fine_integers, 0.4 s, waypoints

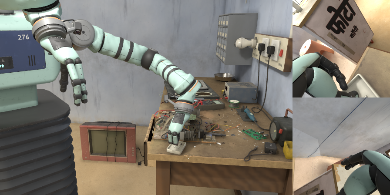R 505 32 287, 0 0 -100, 100 0 0, 81, tips 13 -10 103, 18 89 104, 3 90 105. L 452 382 28, -6 10 -99, -46 88 12, 3, tips 17 -16 104, 17 -28 87, 5 -34 54. Camera 972 -134 422, -76 58 -30, 61 79 -1
50542,3222,28740,-22195,-22225,54,8060,1258,-1032,10330,1784,8896,10429,337,8961,10529,45216,38153,2793,7473,-30128,-1757,278,1732,-1557,10431,1653,-2839,8664,505,-3352,5420

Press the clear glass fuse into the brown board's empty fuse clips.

50492,3191,28776,-22201,-22218,58,8060,1258,-1031,10331,1784,8896,10429,337,8961,10529,43957,40124,2593,7298,-30543,-470,1832,1319,-1360,9045,1520,-5129,9162,505,-3646,6286
